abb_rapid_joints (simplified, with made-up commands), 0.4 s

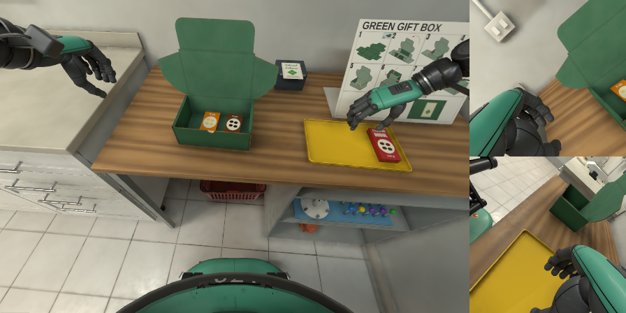R joints 60 61 -47 67 108 -90 -84, 505 -390 90, 0 0 -100, 9 100 0, 60, tips 15 9 125, 21 85 126, 4 84 126, -13 85 121, -28 87 109. L joints 81 88 -66 126 67 -55 37, 497 296 232, 22 -3 -98, -96 15 -22, 29, tips 15 -25 124, 21 -68 126, 4 -69 125, -12 -70 122, -27 -71 109. Torso joints 257. Base. Head 0 49. Camera 125 0 479, 57 0 -82, 0 -100 0
T_ROB_R: MoveAbsJ [60.5,61.1,-47.4,67.5,107.9,-89.5,-84.4], v10, fine, tool0;
T_ROB_R: g_MoveTo 60.3;
T_ROB_R: Set_thumb [15.1,9.0,124.6];
T_ROB_R: Set_index [21.0,84.7,125.6];
T_ROB_R: Set_middle [3.6,84.1,125.5];
T_ROB_R: Set_ring [-12.6,85.2,121.2];
T_ROB_R: Set_little [-28.0,87.0,109.3];
T_ROB_L: MoveAbsJ [80.7,87.6,-66.2,126.0,66.7,-54.5,37.2], v10, fine, tool0;
T_ROB_L: g_MoveTo 28.6;
T_ROB_L: Set_thumb [15.1,-25.3,124.3];
T_ROB_L: Set_index [20.9,-68.3,125.6];
T_ROB_L: Set_middle [3.6,-69.3,125.4];
T_ROB_L: Set_ring [-12.3,-69.7,121.7];
T_ROB_L: Set_little [-27.5,-71.2,109.3];
Set_torso [257.2];
Set_base [0.0,0.0,0.0];
Set_head [-0.1,48.7];

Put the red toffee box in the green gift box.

T_ROB_R: MoveAbsJ [64.0,59.4,-46.4,47.9,104.7,-98.1,-100.2], v300, fine, tool0;
T_ROB_R: g_MoveTo 59.9;
T_ROB_R: Set_thumb [15.0,9.2,124.6];
T_ROB_R: Set_index [21.0,84.5,125.6];
T_ROB_R: Set_middle [3.6,84.3,125.6];
T_ROB_R: Set_ring [-12.6,85.3,121.3];
T_ROB_R: Set_little [-27.9,86.5,109.3];
T_ROB_L: g_MoveTo 28.8;
T_ROB_L: Set_thumb [14.9,-25.6,124.1];
T_ROB_L: Set_index [20.9,-68.6,125.7];
T_ROB_L: Set_middle [3.6,-69.4,125.3];
T_ROB_L: Set_ring [-12.3,-70.2,121.7];
T_ROB_L: Set_little [-27.4,-71.1,109.3];
